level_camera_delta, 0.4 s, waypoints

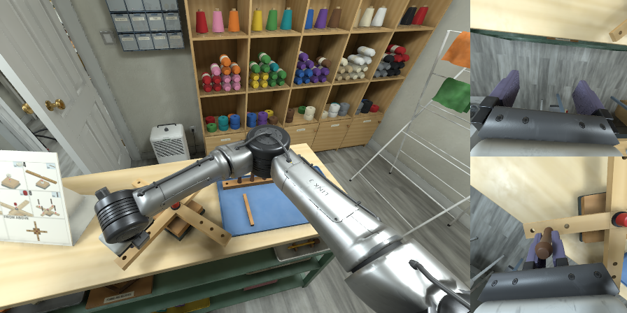R -264 474 216, -32 93 19, 51 0 86, 14. L -504 365 13, -3 96 28, 99 -1 13, 94. Base. Camera 1470, 0 67 74, 100 0 0

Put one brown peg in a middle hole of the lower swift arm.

R500502500500500500486 L500499500 B500500500
